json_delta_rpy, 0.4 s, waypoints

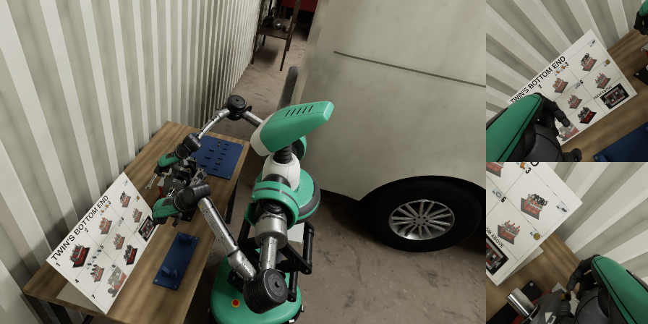R 515 45 182, -1 -1 -100, 97 24 -1, 8, tips 18 30 106, 18 63 108, 7 43 69, -10 40 60, -22 40 54. L 380 339 282, 0 1 -100, -100 1 0, 22, tips 15 -21 124, 15 -72 125, 6 -43 74, -10 -40 66, -21 -39 60. Base. Camera 96 935 1112, 9 -77 -63, -96 -23 14

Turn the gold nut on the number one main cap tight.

{"right": {"position": {"x": 1.4, "y": 2.1, "z": 0.4}, "rotation": {"roll": 0.5, "pitch": -0.2, "yaw": 46.0}, "thumb": {"thumb_x": 0.1, "thumb_y": 0.2, "thumb_z": -0.2}, "index": {"index_x": -0.1, "index_y": -0.2, "index_z": 0.4}, "middle": {"middle_x": 0.0, "middle_y": 0.1, "middle_z": 3.7}, "ring": {"ring_x": 0.0, "ring_y": 0.0, "ring_z": 3.0}, "little": {"little_x": 0.9, "little_y": -0.9, "little_z": 5.4}}, "left": {"position": {"x": 0.2, "y": 0.4, "z": -0.1}, "thumb": {"thumb_x": 0.1, "thumb_y": 0.0, "thumb_z": 0.0}, "index": {"index_x": -0.1, "index_y": -0.4, "index_z": 0.0}, "middle": {"middle_x": -0.2, "middle_y": -0.2, "middle_z": -0.6}, "ring": {"ring_x": -0.1, "ring_y": 0.1, "ring_z": -0.1}, "little": {"little_x": 0.3, "little_y": 0.0, "little_z": 0.0}}, "base": {"forward": -0.1, "left": 0.0, "turn_left": 0.0}}
